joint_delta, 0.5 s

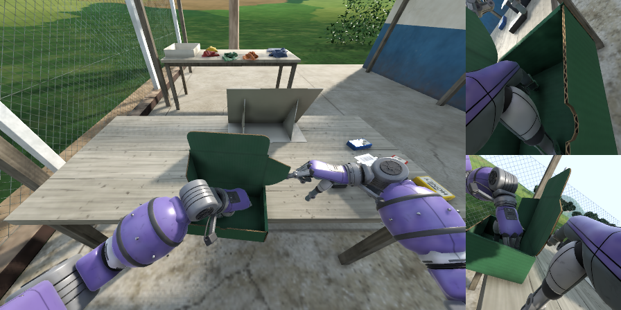R joints 41 41 -4 91 111 -78 -66, 464 -199 884, 4 59 -81, 29 76 58, 72, tips 15 -12 123, 15 106 124, 6 44 74, -10 41 66. L joints 54 27 -53 117 30 -69 -11, 436 -7 792, 25 10 -96, -38 93 0, 74, tips 13 14 122, 14 -106 123, 6 -43 75, -10 -40 66. Torso joints 406. Base. Head 0 43. Camera 177 0 1291, 73 0 -68, 0 -100 0

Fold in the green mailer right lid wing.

R349540561738412630607500t500500500i501500500r500500500 L497502499494501506497496t503497501i502500501m500500500r500500499 B500500500
